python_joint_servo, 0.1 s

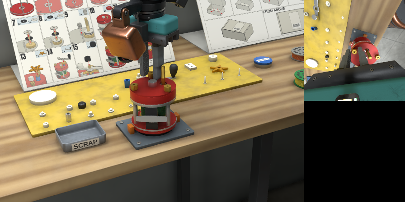R joints -26 3 103 0 74 -74, 615 275 117, 0 0 -100, -98 -18 0, 23. Base. Camera -62 898 515, 66 -60 -45, -69 -73 -3
arm.servo_j([-0.462, 0.055, 1.796, -0.003, 1.293, -1.285])
arm.gripper.move(0.023)
base.move(0.000, 0.000, 0.000)

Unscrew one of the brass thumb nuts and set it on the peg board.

arm.servo_j([-0.462, 0.053, 1.797, -0.004, 1.289, -0.612])
